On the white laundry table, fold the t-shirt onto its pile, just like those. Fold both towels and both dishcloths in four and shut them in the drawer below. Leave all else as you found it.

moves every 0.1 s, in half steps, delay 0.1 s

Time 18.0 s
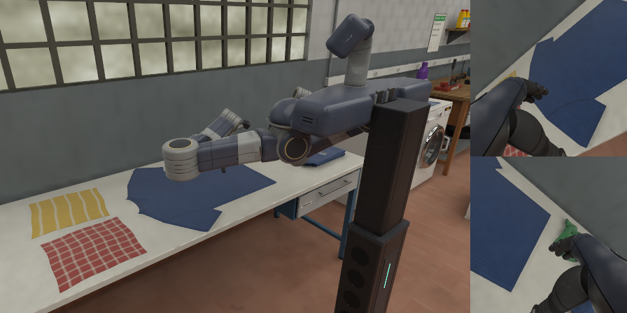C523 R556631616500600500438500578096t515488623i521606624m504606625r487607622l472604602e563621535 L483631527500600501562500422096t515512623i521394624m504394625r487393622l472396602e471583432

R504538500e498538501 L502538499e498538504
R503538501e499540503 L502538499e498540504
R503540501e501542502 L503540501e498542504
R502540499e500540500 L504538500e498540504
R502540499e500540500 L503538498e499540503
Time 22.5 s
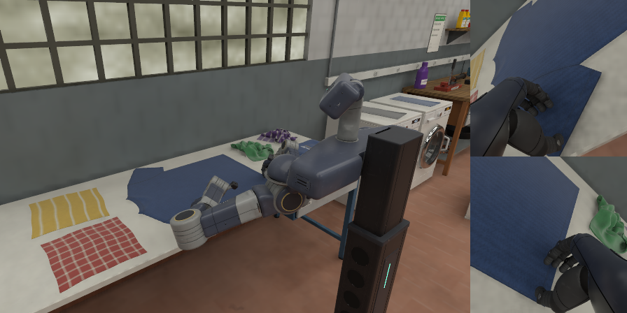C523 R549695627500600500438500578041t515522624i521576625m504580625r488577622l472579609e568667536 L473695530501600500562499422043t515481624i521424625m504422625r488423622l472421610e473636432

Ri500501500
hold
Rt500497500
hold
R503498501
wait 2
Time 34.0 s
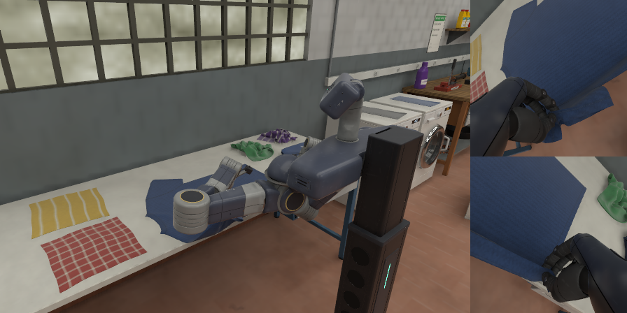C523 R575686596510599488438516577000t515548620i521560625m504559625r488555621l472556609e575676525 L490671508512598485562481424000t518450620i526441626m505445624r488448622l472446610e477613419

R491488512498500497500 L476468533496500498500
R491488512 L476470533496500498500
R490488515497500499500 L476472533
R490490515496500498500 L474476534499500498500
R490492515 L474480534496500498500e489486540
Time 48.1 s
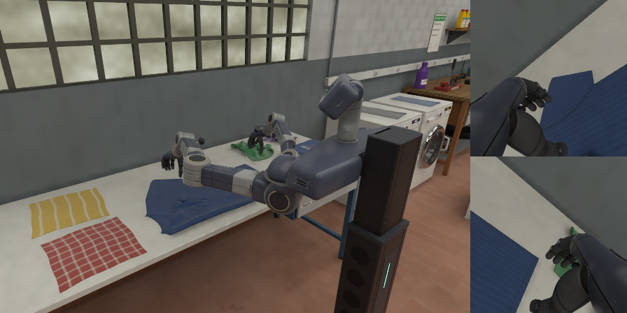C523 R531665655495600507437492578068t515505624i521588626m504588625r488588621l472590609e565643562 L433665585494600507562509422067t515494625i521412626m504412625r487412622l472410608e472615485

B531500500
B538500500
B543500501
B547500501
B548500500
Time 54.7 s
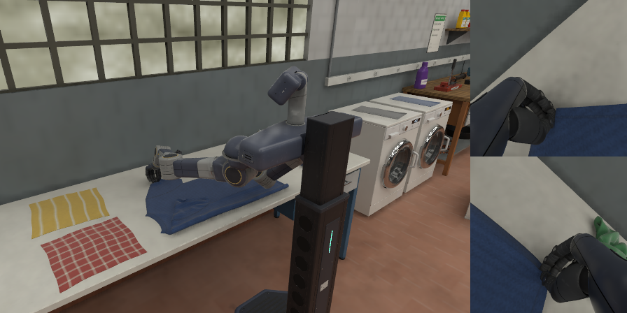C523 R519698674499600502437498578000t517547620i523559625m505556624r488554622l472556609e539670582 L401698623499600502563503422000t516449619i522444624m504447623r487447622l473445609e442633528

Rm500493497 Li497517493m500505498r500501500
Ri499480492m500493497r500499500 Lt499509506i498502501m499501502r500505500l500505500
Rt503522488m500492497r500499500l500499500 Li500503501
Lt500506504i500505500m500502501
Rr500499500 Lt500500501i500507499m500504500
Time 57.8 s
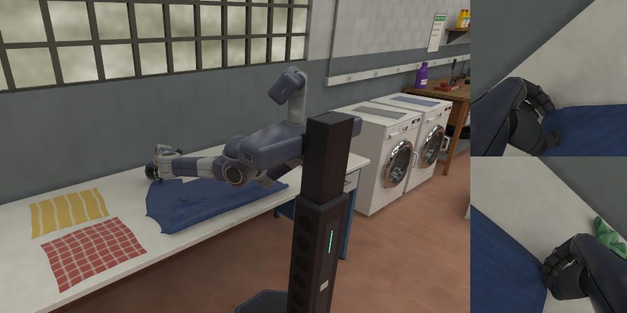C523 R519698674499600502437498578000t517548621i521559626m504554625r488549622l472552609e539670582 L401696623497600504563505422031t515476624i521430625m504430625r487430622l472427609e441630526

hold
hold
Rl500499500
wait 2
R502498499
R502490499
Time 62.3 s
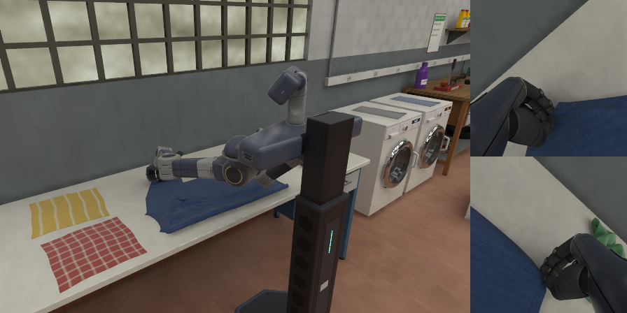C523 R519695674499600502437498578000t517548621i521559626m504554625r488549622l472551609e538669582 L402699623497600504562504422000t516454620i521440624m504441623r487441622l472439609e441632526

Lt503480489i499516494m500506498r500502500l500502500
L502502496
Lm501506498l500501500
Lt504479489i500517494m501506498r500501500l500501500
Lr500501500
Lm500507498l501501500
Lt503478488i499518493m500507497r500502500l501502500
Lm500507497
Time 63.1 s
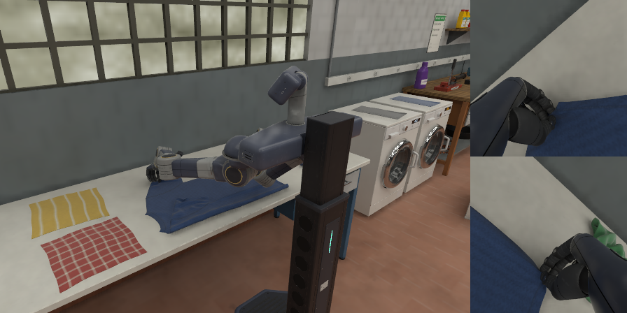C523 R519695674499600502437498578000t517548621i521559626m504554625r488549622l472551609e538669582 L402698623497600504562505422000t516453620i521440625m504443624r487444622l472442609e441632526

Lm500507497
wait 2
R502496499 L502494496t503477488i498518493
R501494497 L504484495
R502492496e491492501 L501478495i499519493m501507497r500501500l500501500
R502492496 L501474495i500520492
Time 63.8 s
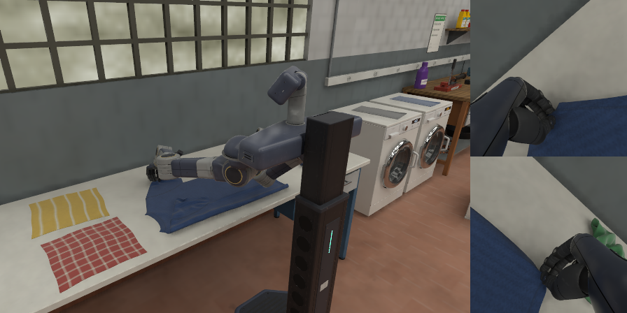C523 R519695674499600502437498578000t517548621i521559626m504554625r488549622l472551609e538669582 L402697622497600503562504422000t515452621i519440625m503443624r487446622l473444609e441631525

R504488495501500502500 L506466491t504477487m501508496r500501500l500501500e494478494
R505484492502500503500 L511456487m501509496r500501500l500501500
R506482491504500502500 L512454486501500502500
R508484493504500502500 L512454486
R508484493504500502500 L516456483503500501500
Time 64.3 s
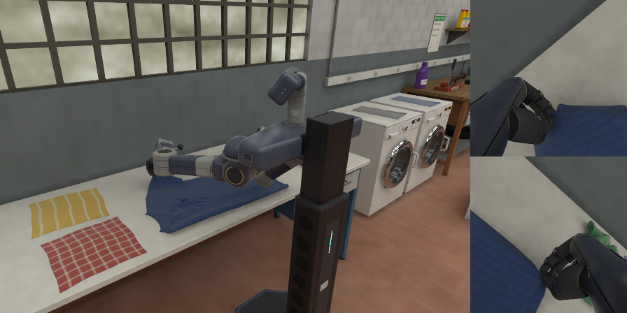C523 R520691673497600504437495578000t517548621i521559626m504554625r488549622l472551609e537669581 L404687620497600504563505422000t515453621i519440626m504444625r487448622l473446609e438625521

R508484490502500503500 L518456480t504476487
R510484489502500503500 L519454477501500502500e493472474
R510486489504500502500 L520454476e494470475
R510486489504500502500 L522456475501500502500i501521492e496470470
R512486488504500502500 L526458473
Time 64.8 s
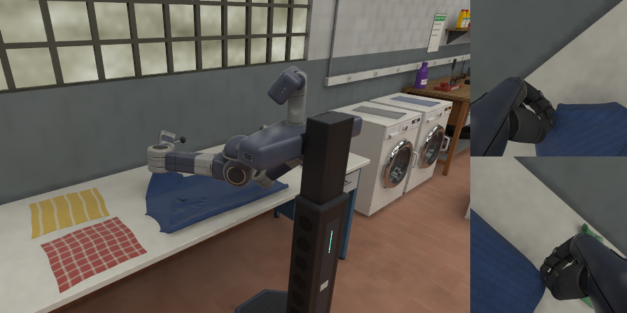C523 R521687670495600507438491578000t517548621i521559626m504554625r488549622l472551609e537669579 L408674614495600506563507422000t516452621i519440626m504443625r487448622l473446609e436618513

R512486488505500504500 L525458471501500502500i499521491r500501500
R513488487 L525460471m500509496l500501500
R514488484502500503500 L527464467503500501500t502475486
R512488486502500503500 L530470465e500476465
R512490486504500502500 L530470465i500521491
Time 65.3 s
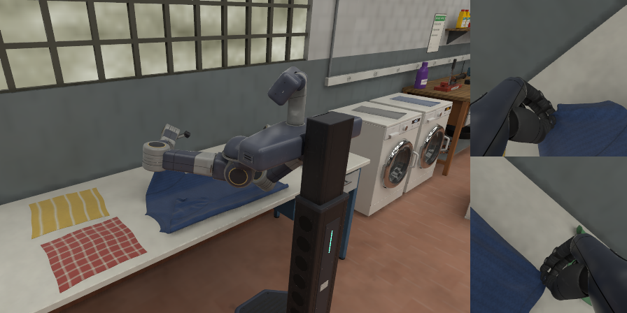C523 R524684667492599510438487577000t517548621i521559626m504554625r488549622l472551609e538671577 L415664606494600508562510423000t515452621i519441626m504445625r487448622l473447609e435611503

R514490484504500502500 L532472464500500500500
R516492483504500502500 L534478463501500502500e500500465
R514492484502500503500 L533482461e499512463
R514494484502500503500 L533484461503500501500e500508462
R514496484504500502500 L533486461
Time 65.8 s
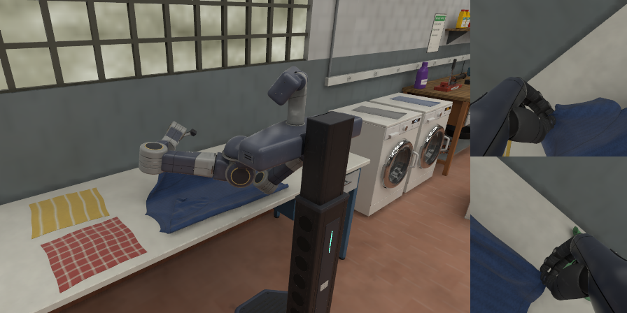C523 R527681663489598514439483577000t517548621i521559626m504554625r488549622l472551609e539673573 L423658595493599509562512423000t515452621i517440626m504444625r487449622l473447609e435608492

R516496483504500502500 L534490460501500502500
R517498485502500503500 L534496460
R516498483503500505500 L534498460
R514498484504500502500 L533500461501500502500
R511498491 L520498476e505498481
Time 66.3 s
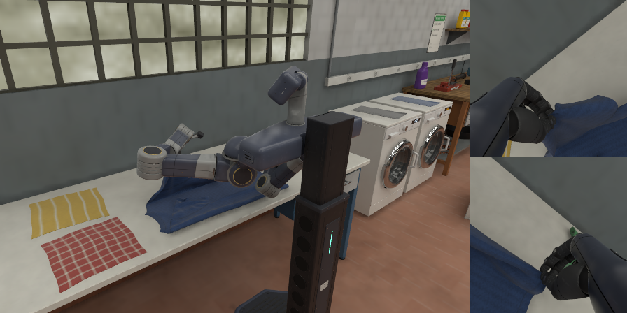C523 R531680659486598517439478576000t517548621i521559626m504554625r488549622l472551609e542676570 L432656585491599510562514423000t515452621i517440626m504444625r487449622l473447609e436608482

R505500497 L509498492e502492496
hold
hold
R502498499501500502500
hold
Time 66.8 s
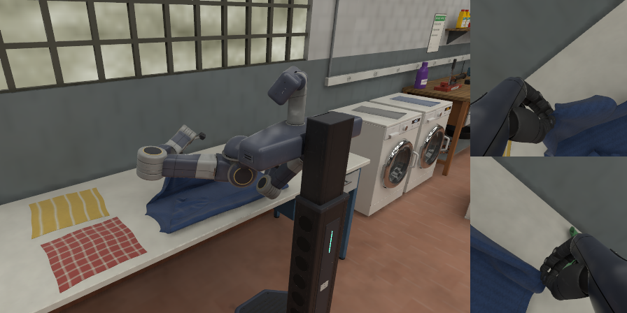C523 R531681658486598518439478576000t517548621i521559626m504554625r488549622l472551609e543677569 L433656583491599511562514423000t515452621i517440626m504444625r487449622l473447609e437607479

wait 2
R503500501
hold
R502500499
R502502499e498492497 L502500499
Re502488492 Le498498501
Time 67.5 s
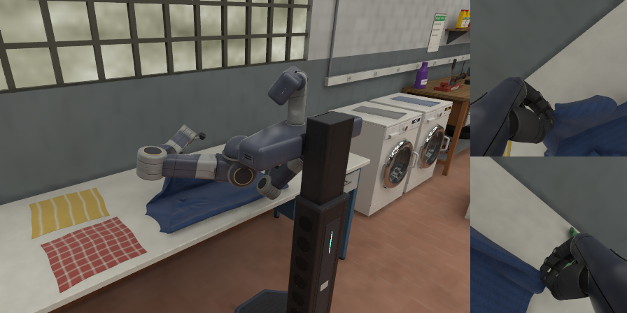C523 R531681658486597518439477576000t517548621i521559626m504554625r488549622l472551609e543678568 L433656583491599511562514423000t515452621i517440626m504444625r487449622l473447609e437607479

Re510486489 Le497492502
Re516484488 Le497488502
Re519480486 L504500500e495486503
Re519478486 Le496486505
Re519478486 Le498486504
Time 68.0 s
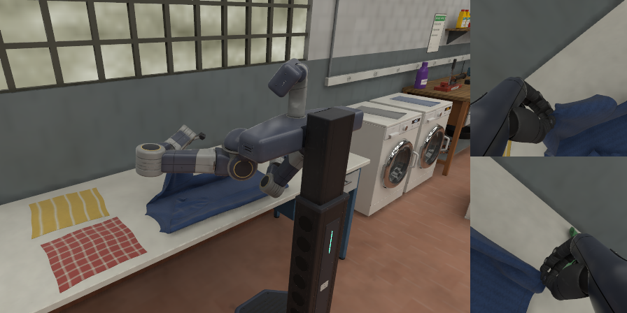C523 R531681658486597518439477576000t517548621i521559626m504554625r488549622l472551609e546673565 L433656583491599511562514423000t515452621i517440626m504444625r487449622l473447609e437604479

Re516478488 Le498488504
Re513480490 L503498501e498490504
R502498499e510486494 L503496501e499492503
Re506492499
hold
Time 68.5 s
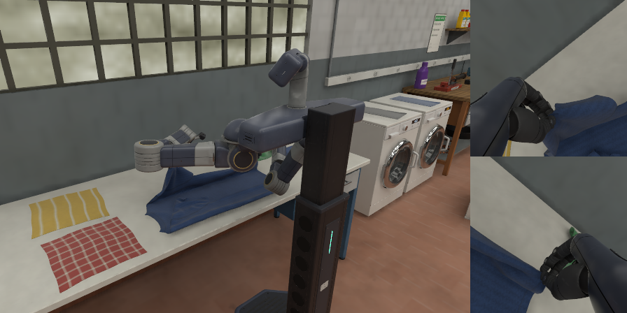C523 R531681658486597518439477576000t517548621i521559626m504554625r488549622l472551609e550668562 L433656583491599511562514423000t515452621i517440626m504444625r487449622l473447609e436600480

hold
hold
R508500493501500502500 L516504481
R513502487502500503500 L531512462503502501500
R517504485504500502500 L536514455
R515504486504500502500 L535514458e510510466
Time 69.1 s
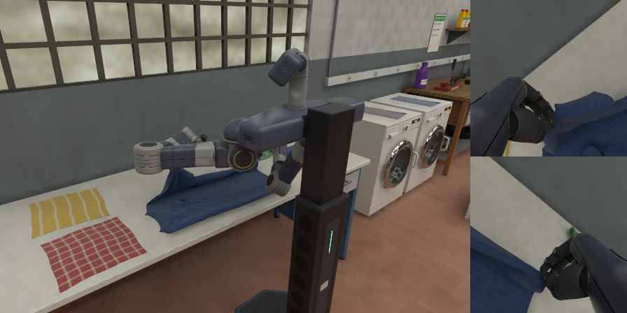C523 R532681657485597519439476576000t517548621i521559626m504554625r488549622l472551609e553669560 L436658579491599512562515423000t515452621i517440626m504444625r487449622l473447609e437602476

R510506489502500503500 L530518465501500502500e508508474
R508506493502500503500 L526520473
R508508493 L523522477
R509508492501500502500 L522522475501500502500
R509506492504500502500 L523520472
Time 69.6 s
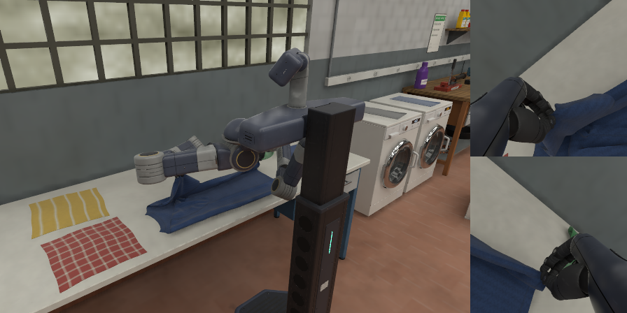C523 R534683654483596521440473575000t517548621i521559626m504554625r488549622l472551609e558672556 L444663570490599513561516423000t515452621i517440626m504444625r487449622l473447609e439606468

R508506490 L521520473501500502500
R508508493501500502500 L520524476
R507510496502500503500 L520528479501500502500
R507510496 L518530480
R506508494503500501500 L518528480503500501500e517526478
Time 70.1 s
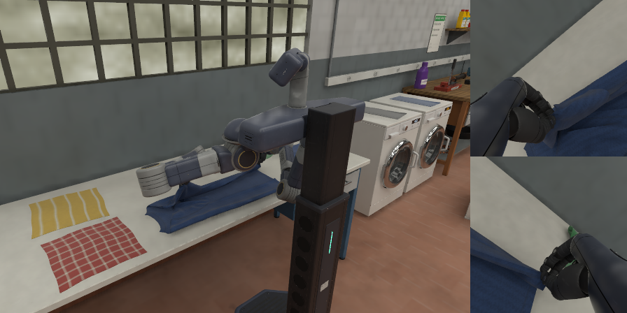C523 R536685652481595523440470574000t517548621i521559626m504554625r488549622l472551609e564674552 L449670563488598514561518423000t515452621i517440626m504444625r487449622l473447609e443614462

R506508494504500502500 L518528480503500501500e517524478
R506510494 L520530479501500502500e518528480
R504512495502500503500 L519532481502500503500e520532479
R503512498504500502500 L517536482e523534477
R503512498504500502500 L516538481503500501500e528532476
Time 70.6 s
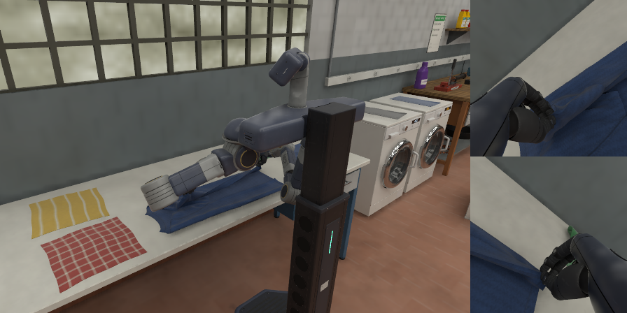C523 R537688651479594526441467574000t517548621i521559626m504554625r488549622l472551609e567675549 L453679558487598517561521424000t515452621i517440626m504444625r487449622l473447609e448622456

R505514497502500503500 L515538482504500502500e529530478
R503514498502500503500 L513532487
R502512499504500502500 L511528491502500503500
R503512501504500502500 L509528492
R503512501504500502500 L508526493503500501500
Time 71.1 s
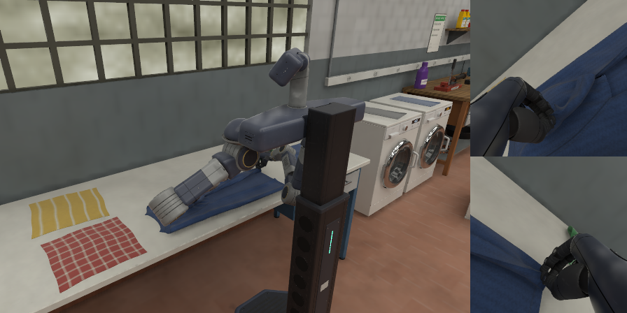C523 R537692651477593529442463572000t517548621i521559626m504554625r488549622l472551609e568674545 L456689554485597519560524424000t515452621i517440626m504444625r487449622l473447609e455630450

R502506499 L506514494
hold
hold
hold
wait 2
L500500500
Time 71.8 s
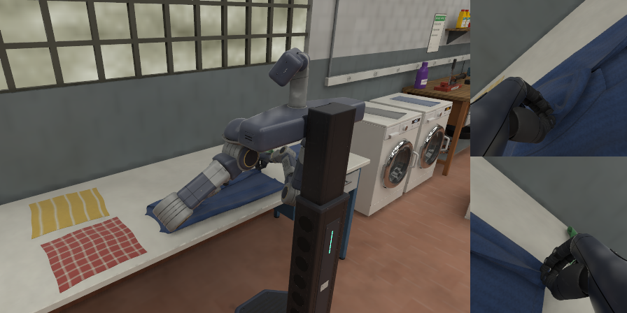C523 R537693651476592530442461572000t517548621i521559626m504554625r488549622l472551609e567674544 L457692553485597520560525424000t515452621i517440626m504445625r487449622l473447609e458633449

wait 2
L502498499
hold
Lt504476486
R502498499497500499500t501516492i499482493m500494497r500502500l500502500 L502498499497500499500t503484492i503517494m501506498r500499500l500499500
R502498499493500497500t499500500i499492497m500500499r500507500l500505500 L503498498496500498500t501500499i503508497m500500499r500494500l500494500
R503498501491500494500t498488503i499500499m500505500r500507500l500510500 L504496500496500498500t499512502i502501499m500496500r500492500l500493500
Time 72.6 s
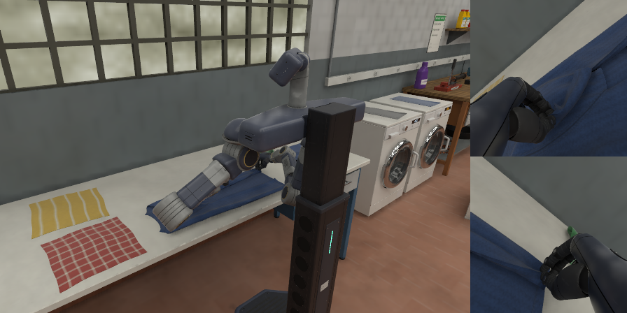C523 R537693651476592530442462572000t517548621i522559626m504554625r488550622l472551609e567674544 L457692553485597519560524424000t516452621i518440626m504445625r487448622l473446609e458632449

R504498500491500494500t497487503r500508500l500508500 L504496500495500496500t498514503i501500500r500493500l500493500
R503498498492500495500t498483503i500504500m500508501r500508500l500506500e509506515 L502498499495500496500t498516503i501496500m500493501r500494500l500494500
R502498499494500494500t499492501i500504500m500504501r500505500l501504500 L502498499495500496500t500509501i501495500r500495500l500495500
R502498499493500492500t500494500i500505500m500505500r500506500l501506500 L503498498493500497500t500505500i500495500m500495500r500495500l500495500
R502498499491500494500t501499500i500503500m500502500r500503500 L503496498493500497500m500497500l500496500
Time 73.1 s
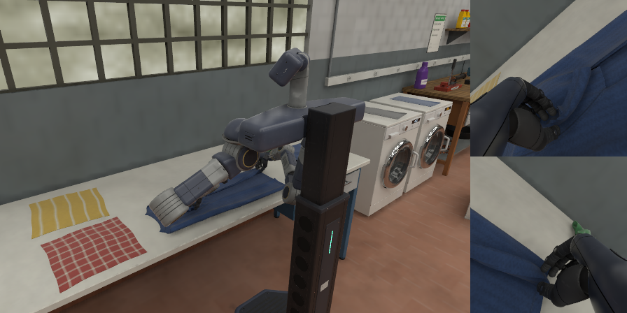C523 R537693651482596523440471575016t514531625i521561625m504562625r488562621l472562609e569675549 L457692552489598515561519423017t515470625i521439625m504438625r487438622l473436609e454630451

R503498498492500495500t500496500i500505500m500505500r500505500l500506500 L503496498495500496500t500503500i500496500m500496500r500496500l500495500
R503498498492500495500t500497500i500503500m500503500 L503496498495500496500t500504500i500496500m500496500r500496500l500496500
R502496499491500494500t500495500i500505500m500505500r500505500l500505500 L502496499496500498500t500505500i500495500m500496500r500495500l500495500
R502494499494500494500t500497500i500503500m500503500r500503500l500502500 L501494502496500498500m500497500
R502494499494500494500t500495500i500505500m500505500r500505500l500505500 L501494502495500496500t500505500i500496500m500496500r500496500l500496500
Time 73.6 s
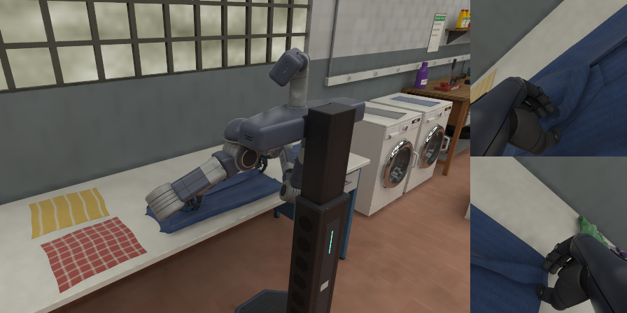C523 R538693650488598515439481577026t515526625i521567625m504567625r488568622l473570609e566675553 L458691552492599510562513422028t515474624i521432625m504432625r487431622l473429609e451627454

R503494498492500495500t500497500i500503500m500503500r500503500l500503500 L502492499495500496500i500497500m500496500r500496500l500497500
R503494498492500495500t500495500i500505500m500505500r500505500l500505500 L502492499495500496500t500505500i500495500m500495500r500495500l500495500
R502494499494500494500t500497500i500503500m500503500r500502500 L503492501495500496500
R502494499494500494500t500494500i500505500m500505500r500505500l500505500 L503494501493500497500t500505500i500495500m500495500r500496500l500495500
R502492499492500495500m500504500 L499492503492500495500m500497500
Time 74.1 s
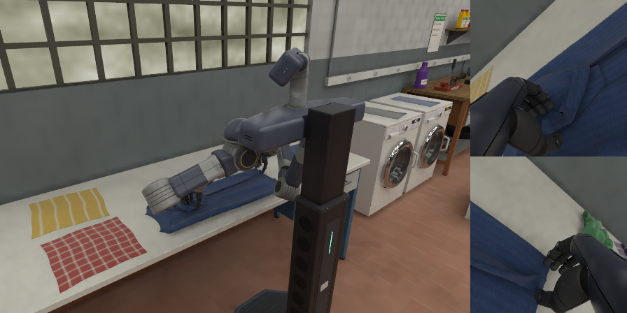C523 R538691650493599509438489578039t515520625i521574625m504574625r488574622l473576609e561673557 L458690552496600506562507422040t515481624i521426625m504425625r487425622l473423609e448623456

R499478498491500494500 L493478516494500494500r500498500e475468532
R495462496491500494500 L491464531495500496500e467462546
R492456495494500494500 L491460538495500496500
R492456495494500494500 L491458538492500495500
R494456494491500494500 L491458538492500495500
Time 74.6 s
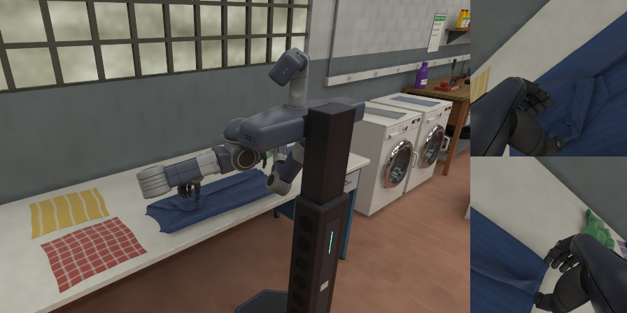C523 R537684649499600502437498578047t514516625i521577625m504578625r488578622l473580609e552669562 L456683558501600500562499422047t515484624i521422625m504422625r487422622l472420609e441615466

R494456494491500494500 L491458538495500496500
R492456495491500494500 L490458537495500496500
R493458497491500494500 L491460536495500496500
R496474498 L496476521e492478526
L501492506
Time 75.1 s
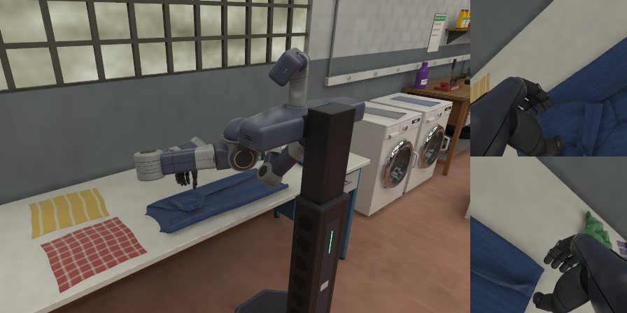C523 R535672647505600494438508578047t514516625i521577625m504578625r488578622l473580609e542661570 L453672568505600494562492422047t515484624i521422625m504422625r487422622l472420609e436607478

L502498499500500500500
hold
hold
R502524503492500495500 L501524497493488492500
R501550506486500488500 L499550498487478487500
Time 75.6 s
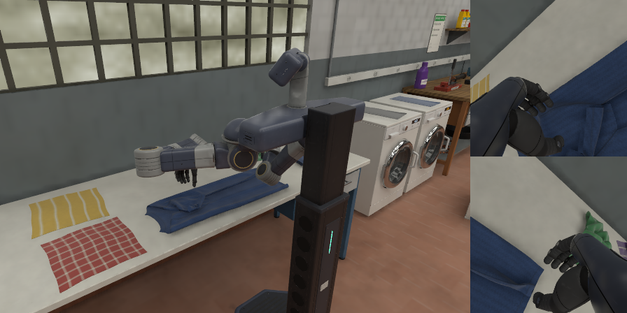C523 R534671647505600493438509578047t514516625i521577625m504578625r488578622l473580609e542661570 L452671569506600493562491422047t515484624i521422625m504422625r487422622l472420609e436605479

R501560506482500485500 L497558499483474484500
R500558504483500487500e501498506 L498556497484474486500e496526535
R504550500490500492500 L504548495490484492500
R506542494 L509540495
R508540490 L511538495
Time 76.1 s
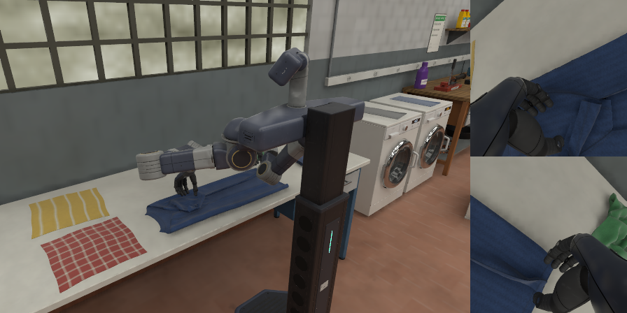C523 R535686648516596479440526575047t514516625i521577625m504578625r488578622l473580609e543662572 L452686568520596483574474438047t515484624i521422625m504422625r487422622l472420609e435613487

R509538492 L513534494
R509524492 L517520490
R510508489 L522506486
R512500488 L523500484e501500497
R512500486 L525498483e499496494
